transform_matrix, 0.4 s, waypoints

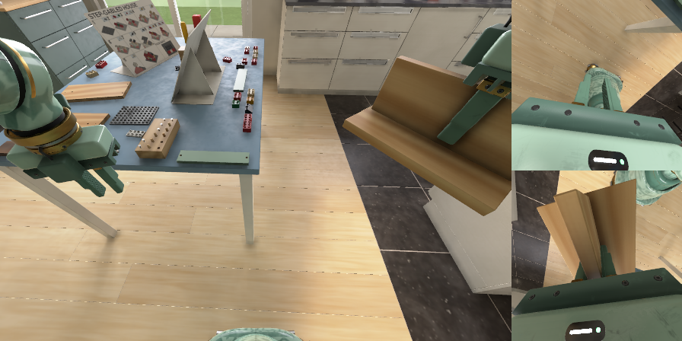R 406 -280 311, 0 -1 -100, -56 83 -1, 15. L 400 280 181, 1 0 -100, 25 -97 0, 22. Base. Head 0 50. Camera 190 1 481, 64 0 -77, 0 -100 0
right matrix: -0.831 -0.556 -0.001 0.406 -0.556 0.831 -0.010 -0.280 0.007 -0.008 -1.000 0.311; gripper: 0.015
left matrix: 0.967 0.255 0.007 0.400 0.255 -0.967 -0.002 0.280 0.007 0.004 -1.000 0.181; gripper: 0.022
base: 0.000 0.000 0.000
head: -0.001 0.874

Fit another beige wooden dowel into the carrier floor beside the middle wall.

right matrix: -0.831 -0.556 0.000 0.405 -0.556 0.831 -0.008 -0.281 0.005 -0.007 -1.000 0.311; gripper: 0.000
left matrix: 0.967 0.255 0.008 0.399 0.255 -0.967 -0.001 0.280 0.008 0.003 -1.000 0.181
base: 0.001 0.025 -0.041
